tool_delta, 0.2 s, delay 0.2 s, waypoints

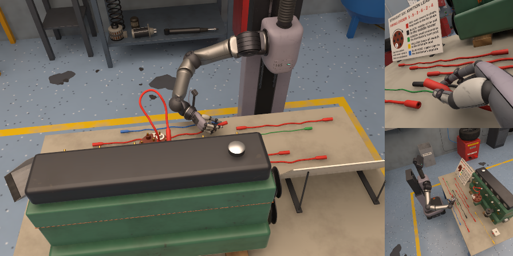R 71 1055 1026, 93 36 9, 9 0 -100, 0, tips 21 33 104, 19 56 107, 4 29 64, -9 40 94. Base. Camera 1102, -3 72 69, 100 4 0

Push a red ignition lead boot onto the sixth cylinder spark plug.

R499500500500498500500t499506498i500494499m500500500r502489490 B500501500
